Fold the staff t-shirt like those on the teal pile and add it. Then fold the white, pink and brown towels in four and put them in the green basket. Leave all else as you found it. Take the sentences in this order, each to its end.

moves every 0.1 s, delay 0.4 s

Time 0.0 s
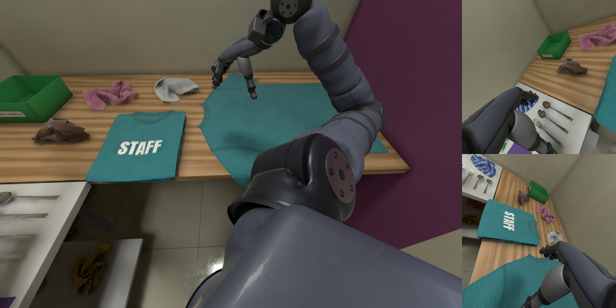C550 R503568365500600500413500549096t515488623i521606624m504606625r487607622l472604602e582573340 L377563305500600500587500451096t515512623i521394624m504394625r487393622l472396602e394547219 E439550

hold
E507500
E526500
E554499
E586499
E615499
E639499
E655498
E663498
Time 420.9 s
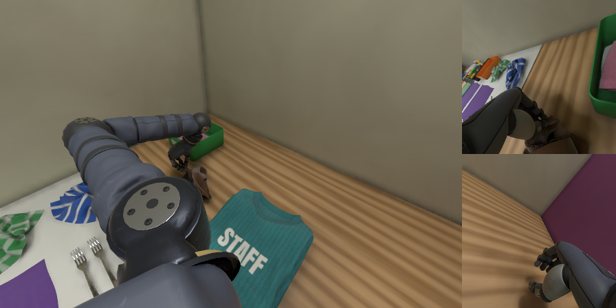C539 R620628201525597508591474532028t515525624i521569626m504569625r487569622l472571609e574564113 L452629392505600500600495508000t516462624i522450625m503452626r487453622l472451609e419561339 E563539

hold
L503496499502502501500
L505491498503505501500e498495498
L506488497503506501500e496489497
L506486496503506501500e497488498
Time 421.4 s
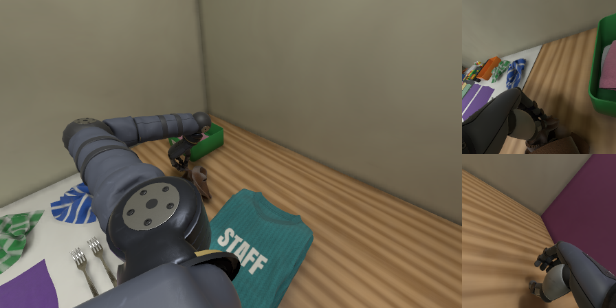C539 R620629201525597508591474532028t515525624i521569626m504569625r487569622l472571609e574564113 L452629392505600500600495508000t516462624i522450625m503451626r487453622l472451609e420561340 E563539

Re500500500 L507484496504507501500e497488496
L507483496505507501500e495490494
L507482495505508502500e496490495
L508480496505509502500e496488495
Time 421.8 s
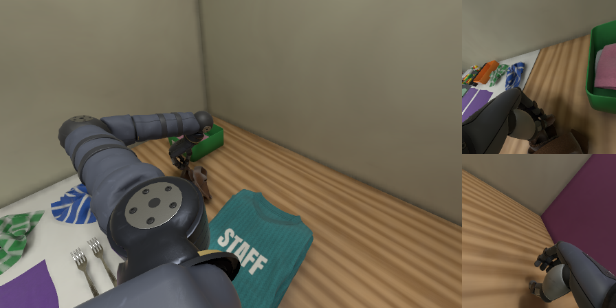C539 R620629201525597508591474532028t515525624i521569626m504568625r487569622l472571609e574564113 L454624391504600504600496500000t516462624i522450625m503452626r487453622l472451609e419558339 E563539

L509479496505509502500e496486495
L509478496505510502500e496483494
L508476496506510502500e496484493
L508475496506511502500e496484492
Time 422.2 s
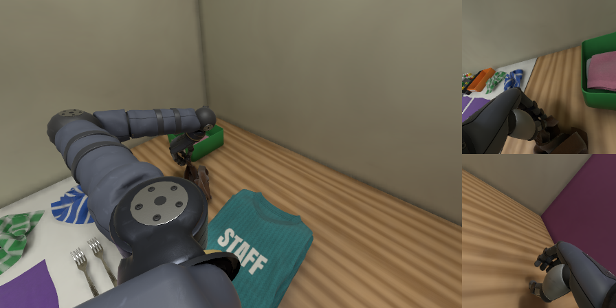C539 R620629201525597508591474532028t515525624i521569626m504569625r487569622l472571609e574565113 L457617390502599511599499487000t516462624i522450626m503452626r487453622l472451609e417554337 E563539

L508474496507511501500e495484490
L508473496507512500500e494483487
L507472497507512500500e494485486
L507472497507512500500
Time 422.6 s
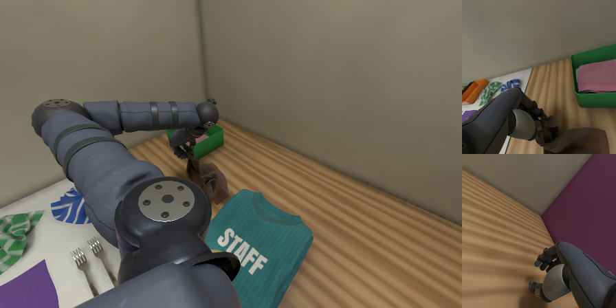C539 R620629201525597508591474532028t515525624i521569626m504569625r487569622l472571609e574565113 L461606388502598519596504473000t516462624i522450626m503452626r487453622l472451609e416547334 E563539

L507472497507512499500
L506472498507512499500
L506471498507512499500
L506471498508513499500
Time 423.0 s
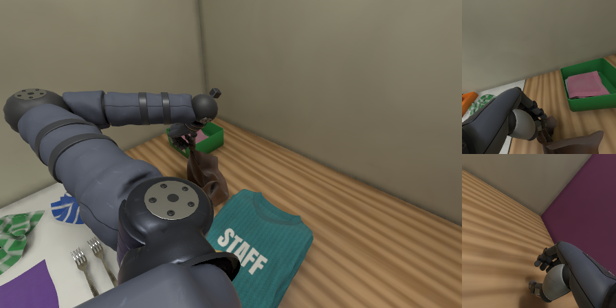C539 R620629201525597508591474532028t515525624i521569626m504569625r487569622l472571609e574565113 L464593387505596529590508457000t517462624i522450626m503452626r487453622l472451609e413541328 E563539

L505472498508513499500
L505472499507512499500
L505473500506511499500e492511488
L505474500505511498500e493515490
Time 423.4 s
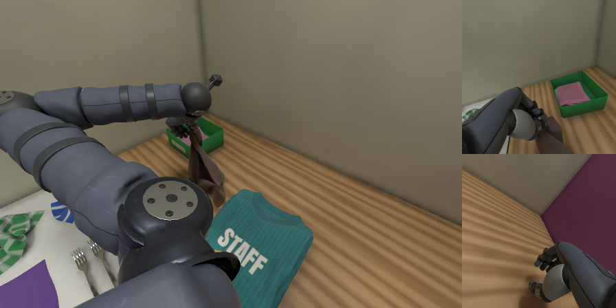C539 R620629201525597508591474532028t515525624i521569626m504569625r487569622l472571609e574565113 L467581387513592537581512442000t517462624i522450626m503452626r487453622l472451609e408540321 E563539

L505475500504511497500e494512490
L505475501504510497500
L505476501504510498500
L505478501504509498500
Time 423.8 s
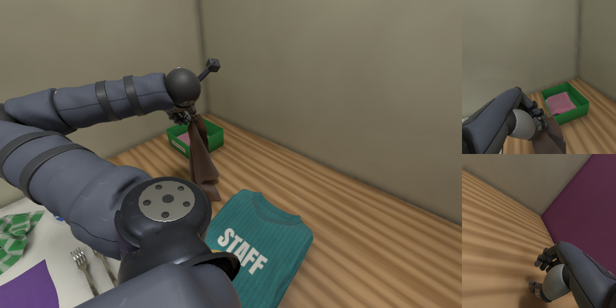C539 R620629201525597508591474532028t515525624i521569626m504569625r487569622l472571609e574564113 L469570387520588542571517432000t517462624i522450626m503452626r487453622l472451609e406542316 E563539

L504479501503508498500
L504481501503508498500e499513502
L503483501503508498500e501520507
L503484502503507498500e501516507
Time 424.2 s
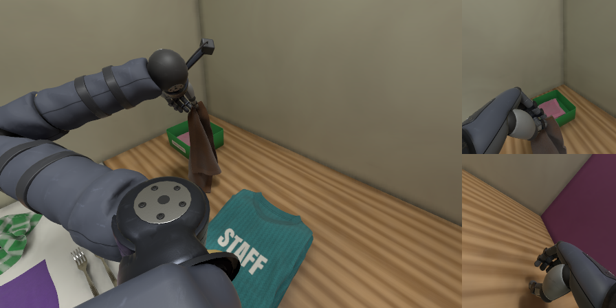C539 R620629201525597508591474532028t515525624i521569626m504569625r487569622l472571609e574565113 L472559387529585544561519423000t517462624i522450626m503452626r487453622l472451609e404545312 E563539

L503486502503506499500
L503488501502505499500
L501493500
hold
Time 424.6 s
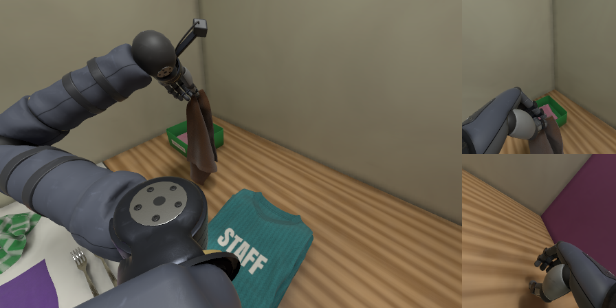C539 R620629201525597508591474532028t515525624i521569626m504569625r487569622l472571609e574564113 L474550387537582543551521417000t517462624i522450626m503452626r487453622l472451609e403552313 E563539

L500500500
hold
hold
R500498500 L500499500
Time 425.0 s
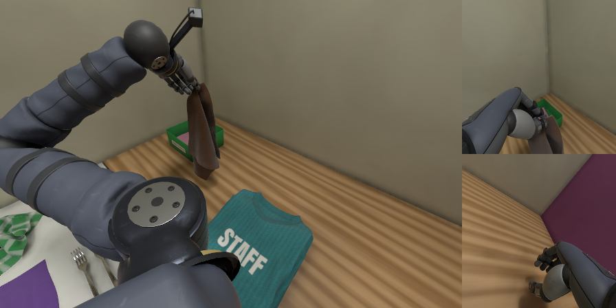C539 R620629201525597508591474532028t515525624i521569626m504568625r487569622l472571609e574565113 L475547388540581543548522415000t517462624i522450626m503453626r487453622l472451609e403552314 E563539

R500493500e500492500 L500493500e500493500
R500485500e500484500 L500485500e500485499
R500479500e500479500 L500478500e500480500
R500476500e499478499 L500475499e501479502
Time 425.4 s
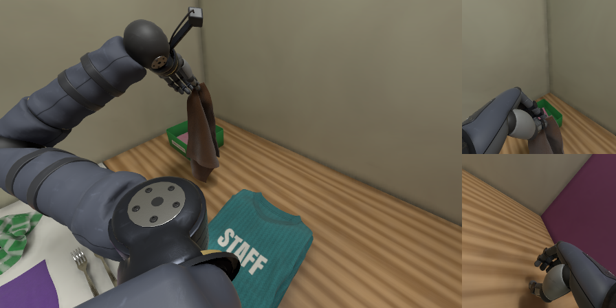C539 R620629201525597508591474532028t515525624i521569626m504568625r487569622l472571609e574564113 L475546388540581543548522415000t517462624i522450626m503453626r487453622l472451609e403552314 E563539

R500477499e499478499 L500477500e500479502
R500480499e500480500 L500481500e500480500
R500483500e500482500 L500484500e499483499
R500483501e500483500 L500483500e500483499
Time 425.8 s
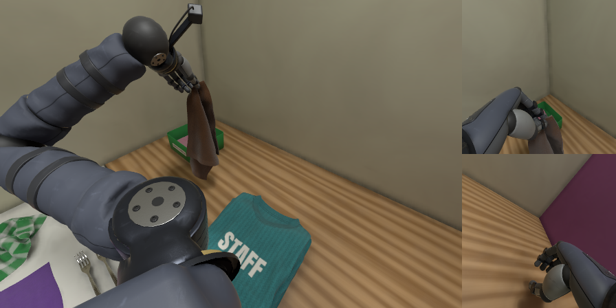C539 R620628201525597508591474532028t515525624i521569626m504568625r487569622l472571609e574565113 L475545388540581543548522415000t517462624i522450626m503453626r487453622l472451609e404553314 E563539

R500483500e500482500 L500482500e500482500
R500483500e500482500 L500483500e500482499
R500484500e500482500 L501483500e500483500
R500483500e500482500 L500482500e500482500
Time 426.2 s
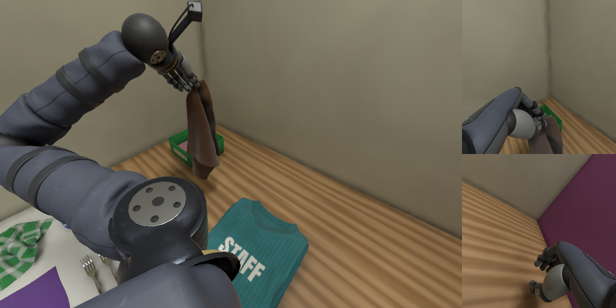C539 R620627201525597508591474532028t515525624i521569626m504568625r487569622l472571609e574563112 L475545388540581543548522415000t517462624i522450626m503453626r487453622l472451609e404551315 E563539

R500484500e500483500 L500484500e499483498
R500491500e501487501 L500491499e498487497
Re501494501
hold
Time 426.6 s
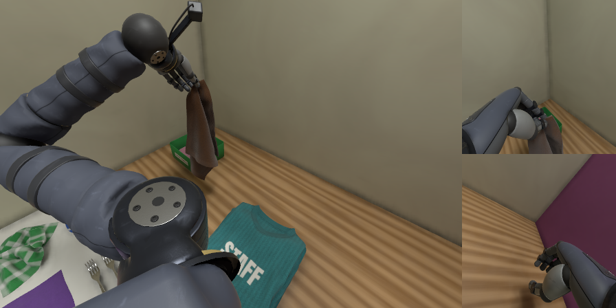C539 R620627201525597508591474532028t515525624i521569626m504569625r487569622l472571609e574563112 L475544388540581543548522415000t517462624i522450626m503453626r487453622l472451609e404551315 E563539

hold
hold
hold
hold
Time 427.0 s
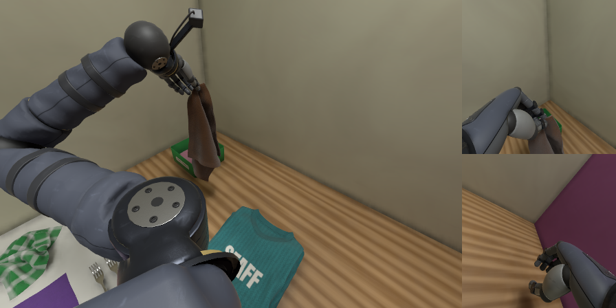C539 R620630201525597508591474532028t515525624i521569626m504568625r487569622l472571609e574565113 L475547388540581543548522415000t517462624i522450626m503453626r487453622l472451609e404553314 E563539

L500500500
hold
hold
hold
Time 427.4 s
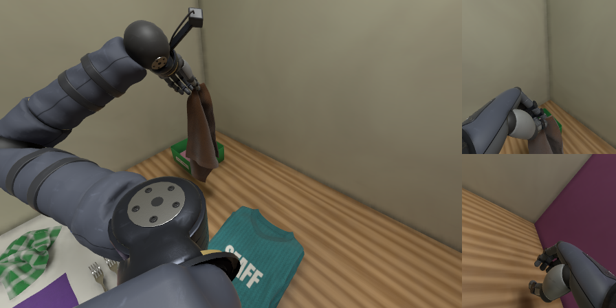C539 R620629201525597508591474532028t515525624i521569626m504569625r487569622l472571609e574565113 L475547388540581543548522415000t517462624i522450626m503453626r487453622l472451609e403553314 E563539

hold
hold
hold
hold
